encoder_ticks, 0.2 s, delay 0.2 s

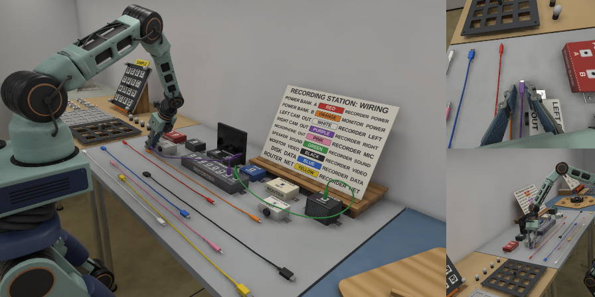R joints -12 59 17 88 35 34 68, 501 367 26, -11 54 -84, 98 22 1, 22. Torso joints 370. Base. Camera -103 -822 533, 61 70 -37, 76 -64 3
1917,2717,2242,3054,2441,2431,2826,22,370,0,0,2048

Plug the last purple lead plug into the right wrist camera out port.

1916,2719,2242,3054,2441,2430,2825,0,370,0,0,2048
